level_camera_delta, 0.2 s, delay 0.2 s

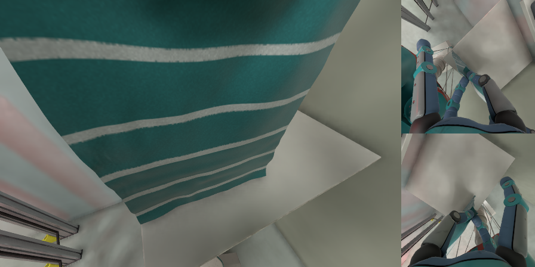R 145 -101 185, 9 95 30, 19 28 -94, 0, tips 0 5 119, 75 0 121, 0 18 119, -76 0 121. L -78 -110 94, -8 96 25, -43 -26 86, 0, tips 0 6 125, 83 0 119, 0 -6 124, -75 0 122. Base. Head -6 42. Camera 297, 0 67 74, 100 0 0

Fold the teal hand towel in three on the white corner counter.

R517491517502501495500t500519483i500500501m500473482r500500501 L516497517500500500501t500469475i501500500m500539462r500500500 B500500500
